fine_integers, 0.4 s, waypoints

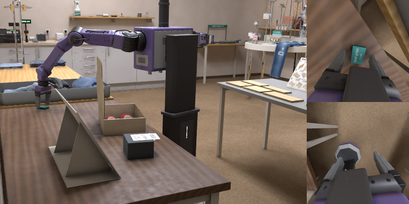R 400 -251 973, 1 -3 -100, -1 -100 3, 94. L 527 564 828, 9 4 -100, 39 -92 -1, 74. Base. Camera -1542 1474 1379, 73 -64 -24, -66 -75 2
39952,-25099,97350,31133,-86,141,9371,52664,56419,82824,-30497,-6247,-1489,7400,0,0,0

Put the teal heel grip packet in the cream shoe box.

39949,-25108,97344,31132,-87,136,9371,52669,56424,81605,-30495,-6237,-1568,7400,-1,0,1
